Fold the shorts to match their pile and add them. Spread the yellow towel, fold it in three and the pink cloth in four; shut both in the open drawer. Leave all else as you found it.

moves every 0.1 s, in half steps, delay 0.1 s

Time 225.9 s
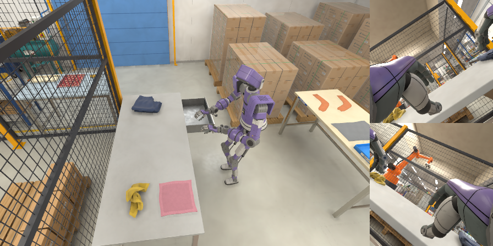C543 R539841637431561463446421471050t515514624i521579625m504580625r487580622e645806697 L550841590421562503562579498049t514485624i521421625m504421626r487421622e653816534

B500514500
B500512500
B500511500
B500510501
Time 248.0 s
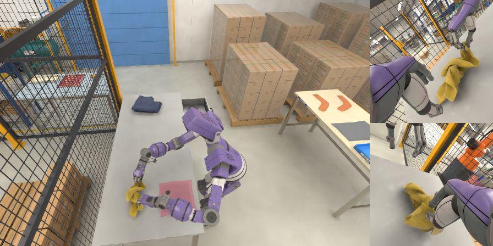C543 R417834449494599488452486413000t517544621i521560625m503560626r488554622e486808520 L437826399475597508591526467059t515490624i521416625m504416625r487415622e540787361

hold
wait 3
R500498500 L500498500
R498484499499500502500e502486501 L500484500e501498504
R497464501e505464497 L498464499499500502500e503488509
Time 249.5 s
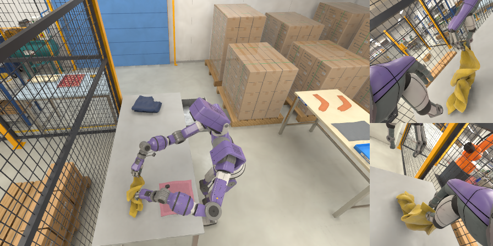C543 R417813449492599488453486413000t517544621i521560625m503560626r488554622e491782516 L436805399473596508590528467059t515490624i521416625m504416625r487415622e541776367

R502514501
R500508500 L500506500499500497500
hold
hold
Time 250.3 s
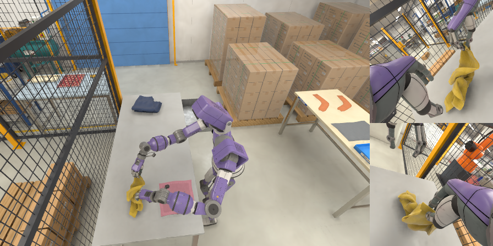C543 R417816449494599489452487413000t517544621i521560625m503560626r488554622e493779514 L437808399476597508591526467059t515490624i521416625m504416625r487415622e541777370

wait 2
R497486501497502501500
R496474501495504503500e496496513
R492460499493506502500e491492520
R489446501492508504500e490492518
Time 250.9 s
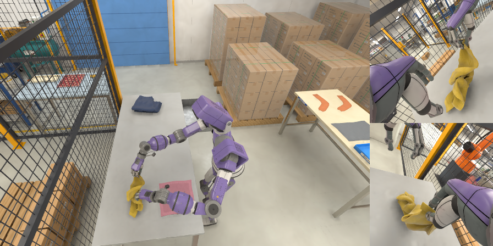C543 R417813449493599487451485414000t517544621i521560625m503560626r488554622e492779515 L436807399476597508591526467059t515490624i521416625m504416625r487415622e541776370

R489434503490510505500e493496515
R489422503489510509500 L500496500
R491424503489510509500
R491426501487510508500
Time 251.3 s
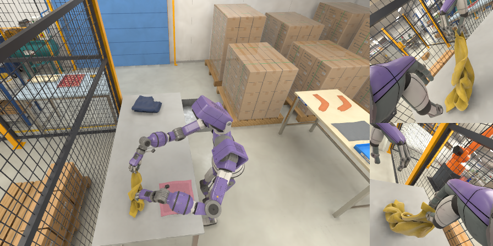C543 R414799449487597481447477419000t517544621i521560625m503560626r488554622e491777518 L436807399476597508591526467059t515490624i521416625m504416625r487415622e541777369

R492424504487510508500t502521490
R496422505487510508500e491488520
R498422506488510511500i499480492e487480534
R501422509488510511500m501489495r500499500e487476540
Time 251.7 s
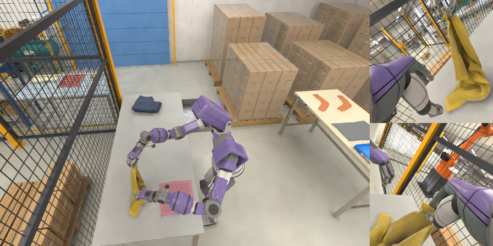C543 R413783449479594473442466426000t517545621i521560626m503560626r488554622e489776521 L437807399476597508591526467059t515490624i521416625m504416625r487415622e541777369

R504424514486508510500t502521489e487474546
R505424518486508510500e490478545
R507430523488508511500e493484540
R508428528487510513500e498490533
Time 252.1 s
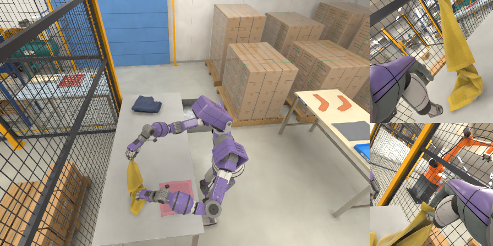C543 R413766452470589466441454434000t517545621i521560626m504560626r488553622e487770530 L437807399476597508591526467059t515490624i521416625m504416625r487415622e541777370

R509428530486508512500e500494527
R509430532486508510500
R508432534488508511500
R510428535487508513500
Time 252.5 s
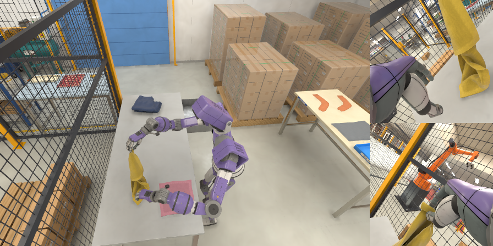C543 R414751458460582460441443443000t517545621i521560626m504560626r488553622e487769537 L437807399476597508591526467059t515490624i521416625m504416625r487415622e541777369

R509432532489508513500
R509430532489508513500
R509430530489508513500
R509432532487508513500
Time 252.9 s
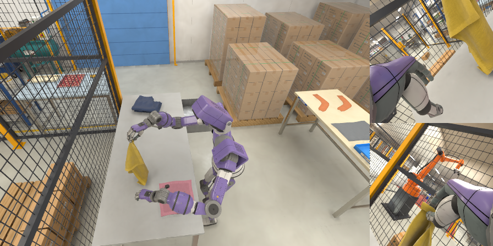C543 R416735465449574456444433451000t517545621i521560626m504560626r488553622e486767541 L437807399476597508591526467059t515490624i521416625m504416625r487415622e541777369

R509432532487508513500
R509432532489508513500
R510430533491508514500
R508436534491508514500
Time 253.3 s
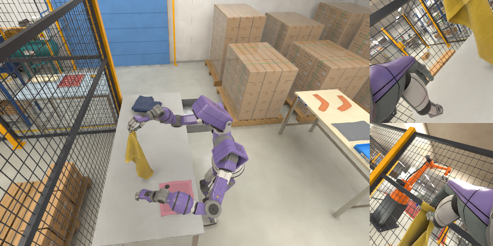C543 R417719472440564453449424461000t517545621i521560626m504560626r488553622e486764543 L437807399476597508591526467059t515490624i521416625m504416625r487415622e541777369

R509440532489506513500
R508448528492506512500
R506460521493504508500
R504474514496502505500
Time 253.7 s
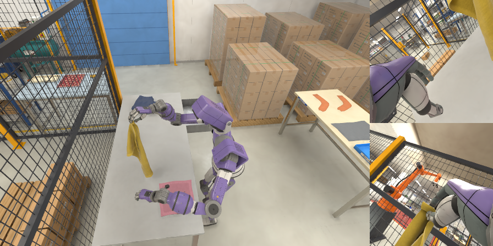C543 R419706479431555452455417469000t517546621i521560626m504560626r488553622e485761545 L437807399476597508591526467059t515490624i521416625m504416625r487415622e541777369

R502488507
R501494503
hold
hold
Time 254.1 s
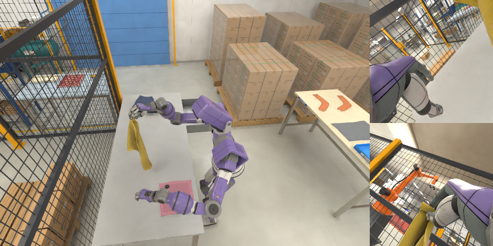C543 R419703481430553452456415470000t517546621i521560626m504560626r488553622e485760546 L437807399476597508591526467059t515490624i521416625m504416625r487415622e541777369

hold
hold
hold
E499499
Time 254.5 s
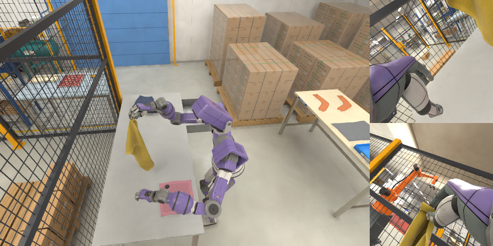C543 R419703480430553452456415470000t517546621i521560626m504560626r488553622e485760546 L437807399476597508591526467059t515490624i521416625m504416625r487415622e541777369

E490484
E475457
E461432
E457424
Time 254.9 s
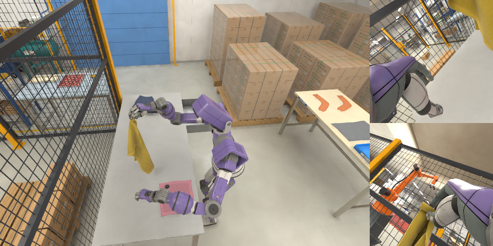C543 R419703480430553452456415470000t517546621i521560626m504560626r488553622e485760546 L437807399476597508591526467059t515490624i521416625m504416625r487415622e541777369

E466440
hold
hold
hold
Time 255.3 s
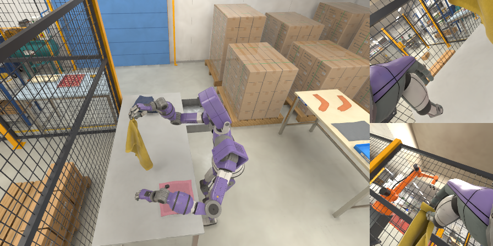C543 R419703480430553452456415470000t517546621i521560626m504560626r488553622e485760546 L437807399476597508591526467059t515490624i521416625m504416625r487415622e541777369

hold
hold
hold
hold
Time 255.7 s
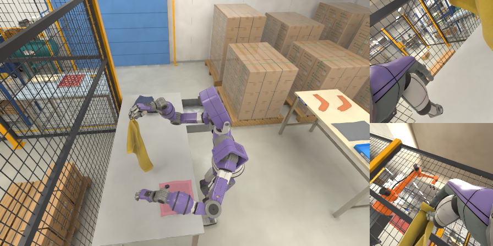C543 R419703480430553452456415470000t517546621i521560626m504560626r488553622e485760546 L437807399476597508591526467059t515490624i521416625m504416625r487415622e541777369

hold
hold
hold
hold
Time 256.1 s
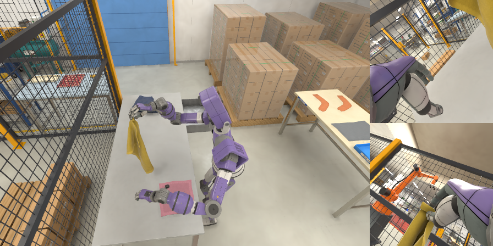C543 R419703480430553452456415470000t517546621i521560626m504560626r488553622e485760546 L437807399476597508591526467059t515490624i521416625m504416625r487415622e541777369

hold
hold
hold
hold
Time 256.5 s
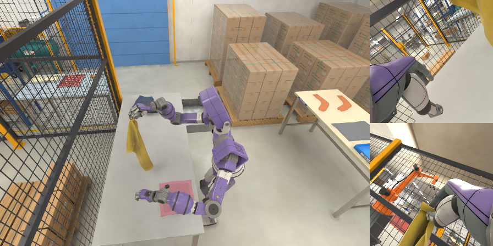C543 R419703480430553452456415470000t517546621i521560626m504560626r488553622e485760546 L437807399476597508591526467059t515490624i521416625m504416625r487415622e541777369

hold
hold
hold
hold
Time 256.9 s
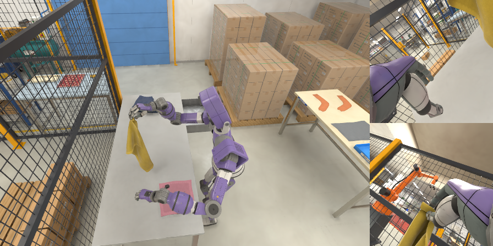C543 R419703480430553452456415470000t517546621i521560626m504560626r488553622e485760546 L437807399476597508591526467059t515490624i521416625m504416625r487415622e541777369

hold
hold
hold
hold
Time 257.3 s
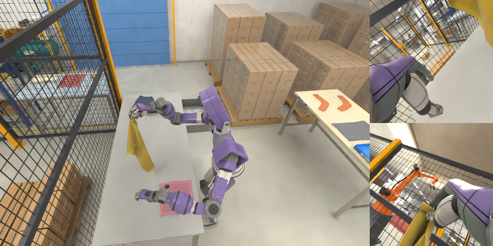C543 R419703480430553452456415470000t517546621i521560626m504560626r488553622e485760546 L437807399476597508591526467059t515490624i521416625m504416625r487415622e541777369

hold
hold
hold
hold
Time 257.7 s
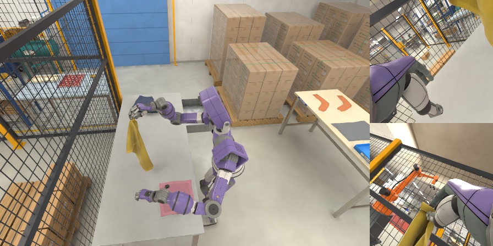C543 R419703480430553452456415470000t517546621i521560626m504560626r488553622e485760546 L437807399476597508591526467059t515490624i521416625m504416625r487415622e541777369

hold
hold
hold
hold
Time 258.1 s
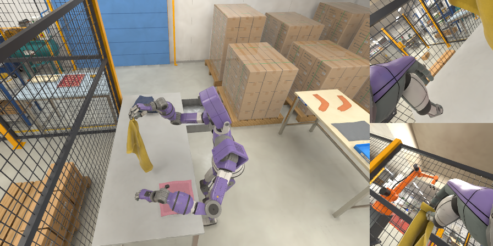C543 R419703480430553452456415470000t517546621i521560626m504560626r488553622e485760546 L437807399476597508591526467059t515490624i521416625m504416625r487415622e541777369

hold
hold
hold
hold
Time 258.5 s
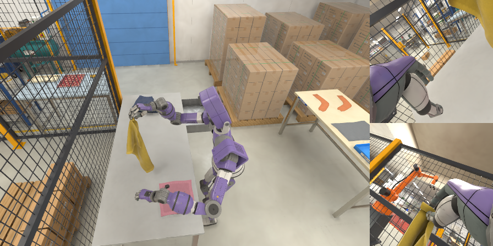C543 R419703480430553452456415470000t517546621i521560626m504560626r488553622e485760546 L437807399476597508591526467059t515490624i521416625m504416625r487415622e541777369

hold
hold
hold
hold
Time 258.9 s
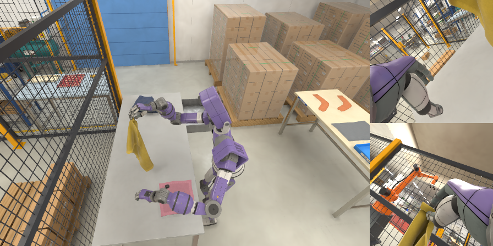C543 R419703480430553452456415470000t517546621i521560626m504560626r488553622e485760546 L437807399476597508591526467059t515490624i521416625m504416625r487415622e541777369

hold
hold
hold
hold
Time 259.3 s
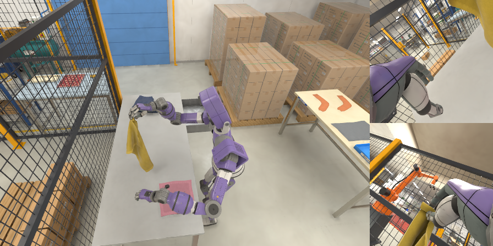C543 R419703480430553452456415470000t517546621i521560626m504560626r488553622e485760546 L437807399476597508591526467059t515490624i521416625m504416625r487415622e541777369

hold
hold
hold
hold
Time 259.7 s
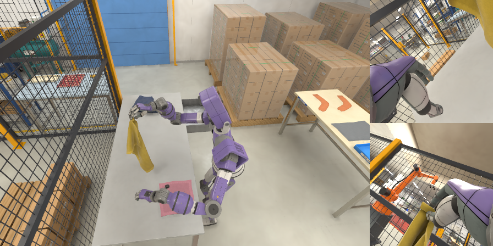C543 R419703480430553452456415470000t517546621i521560626m504560626r488553622e485760546 L437807399476597508591526467059t515490624i521416625m504416625r487415622e541777369

hold
hold
hold
hold
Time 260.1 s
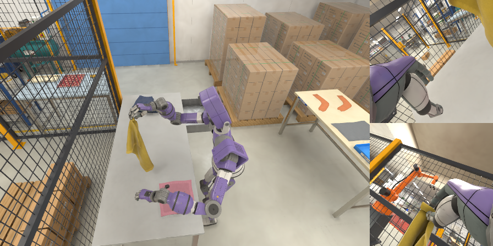C543 R419703480430553452456415470000t517546621i521560626m504560626r488553622e485760546 L437807399476597508591526467059t515490624i521416625m504416625r487415622e541777369

hold
hold
hold
hold
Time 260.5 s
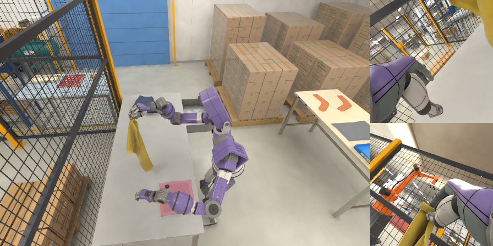C543 R419703480430553452456415470000t517546621i521560626m504560626r488553622e485760546 L437807399476597508591526467059t515490624i521416625m504416625r487415622e541777369

hold
hold
hold
hold
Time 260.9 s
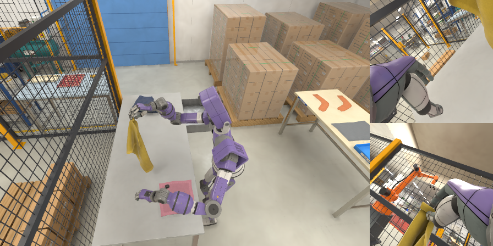C543 R419703480430553452456415470000t517546621i521560626m504560626r488553622e485760546 L437807399476597508591526467059t515490624i521416625m504416625r487415622e541777369

hold
hold
hold
hold
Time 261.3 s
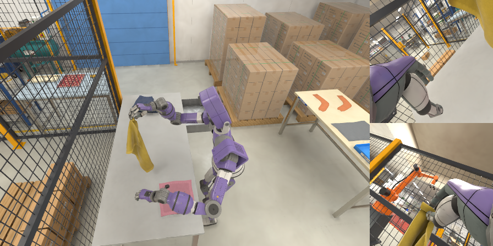C543 R419703480430553452456415470000t517546621i521560626m504560626r488553622e485760546 L437807399476597508591526467059t515490624i521416625m504416625r487415622e541777369

hold
hold
hold
hold
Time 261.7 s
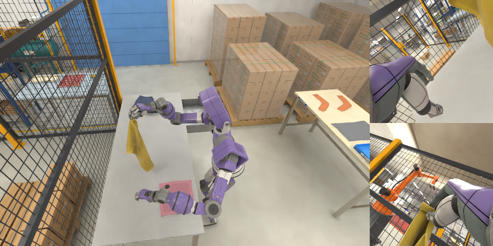C543 R419703480430553452456415470000t517546621i521560626m504560626r488553622e485760546 L437807399476597508591526467059t515490624i521416625m504416625r487415622e541777369

hold
hold
hold
hold
